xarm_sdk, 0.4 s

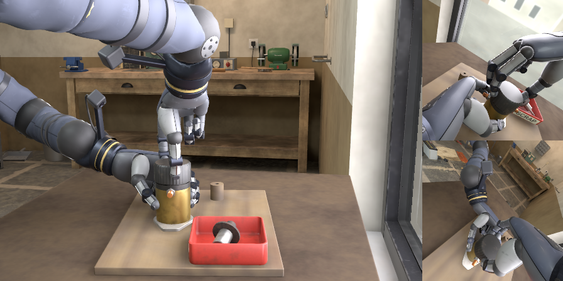R 549 -104 104, 0 -1 -100, 1 100 -1, 50, tips 16 14 124, 24 79 126, 6 79 125, -10 41 57, -22 41 52. L 551 -99 47, 25 -86 -44, -96 -28 0, 44, tips 15 -13 124, 24 -71 125, 6 -72 126, -10 -43 56, -22 -42 51. Base. Camera 455 -842 294, 20 96 -20, 98 -21 -1
right.set_servo_cartesian([548.7, -104.2, 104.3, -179.4, -0.1, 179.4])
right.set_gripper_position(441)
right.move_thumb(15.6, 14.3, 124.3)
right.move_index(23.8, 79.3, 125.5)
right.move_middle(6.0, 79.0, 124.7)
right.move_ring(-9.5, 40.9, 57.1)
right.move_little(-21.5, 40.7, 52.4)
left.set_servo_cartesian([551.1, -98.5, 47.0, 179.9, -64.0, -73.9])
left.set_gripper_position(390)
left.move_thumb(14.9, -12.9, 124.0)
left.move_index(23.8, -71.5, 125.4)
left.move_middle(6.0, -72.4, 125.7)
left.move_ring(-9.9, -43.0, 56.2)
left.move_little(-21.9, -41.8, 50.8)
base.move(0.0, 0.0, 0.0)

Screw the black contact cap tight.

right.set_servo_cartesian([550.4, -103.2, 103.3, -179.9, 0.0, 146.1])
right.set_gripper_position(310)
right.move_thumb(16.7, 34.8, 121.2)
right.move_index(22.6, 69.0, 124.4)
right.move_middle(5.8, 70.0, 122.9)
right.move_ring(-10.6, 41.8, 56.4)
right.move_little(-21.4, 41.3, 51.5)
left.set_servo_cartesian([552.1, -98.2, 47.1, 179.4, -63.9, -73.3])
left.set_gripper_position(260)
left.move_thumb(17.4, -47.8, 115.1)
left.move_index(22.1, -55.9, 121.5)
left.move_middle(5.8, -54.9, 119.2)
left.move_ring(-10.1, -42.4, 56.0)
left.move_little(-21.3, -41.4, 51.1)
